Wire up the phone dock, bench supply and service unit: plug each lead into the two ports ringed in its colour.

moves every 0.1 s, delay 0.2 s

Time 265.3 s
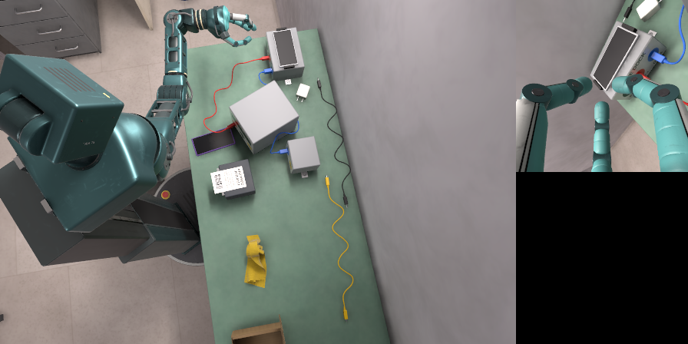C579 R502760424584555505446584497027t500478652i519511652m481511653e444742354

hold
hold
R503499490500503500500t500498500i501501500m499501500
R507498480500506501500
R512496470501508502500
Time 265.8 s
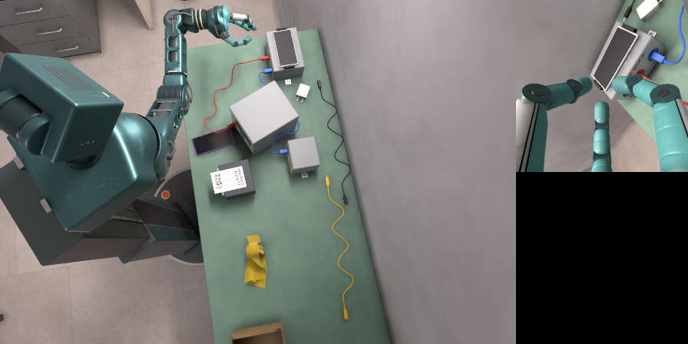C579 R502760424584555505446584497027t500478652i519511652m481511653e444742354

R515495462501510503500
R516495456501511504500
R517495453501512504500
R518495452501512504500
R517494453501512503500
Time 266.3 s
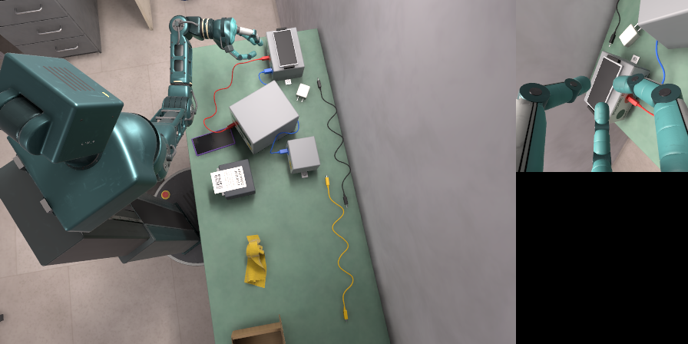C579 R507758406581558493442581507030t500476652i520512652m480512653e447749346

R517494453500512503500
R517495453500512504500
R518495452501512504500
R518494453501512503500
R517494453501512503500
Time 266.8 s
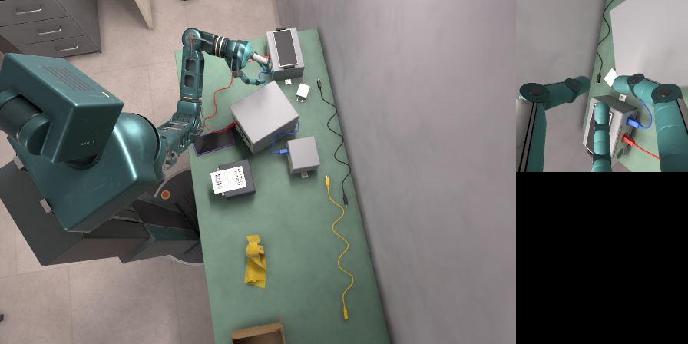C579 R516755380573564478439576521030t500476652i520512652m480512653e452756336

R517494452501512504500
R517494453501511504500
R517495454500511503500
R515495456500510503500
R513495461501509503500
